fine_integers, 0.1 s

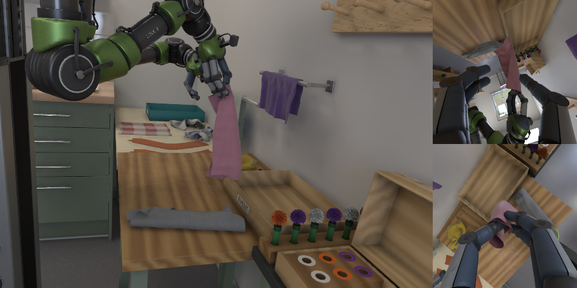R 444 -30 337, 33 -21 -92, -69 -72 -9, 0, tips 0 -4 142, 12 7 145, -12 6 145. L 439 177 306, 11 -77 -63, 88 -22 42, 49, tips 0 34 146, 12 -33 147, -12 -32 146. Camera 199 -919 455, 25 93 -28, 97 -23 10
44387,-2961,33707,27863,-11482,6079,0,0,-444,14192,1151,685,14473,-1152,585,14464,43938,17713,30628,19307,12438,-4473,4939,0,3399,14555,1151,-3256,14683,-1152,-3245,14649

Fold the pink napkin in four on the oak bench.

44527,-3007,33651,27863,-11484,6080,0,0,493,13719,1152,-189,14074,-1151,-171,14156,44005,17549,30654,19554,12204,-4259,4949,0,3352,14560,1152,-3216,14683,-1151,-3203,14648
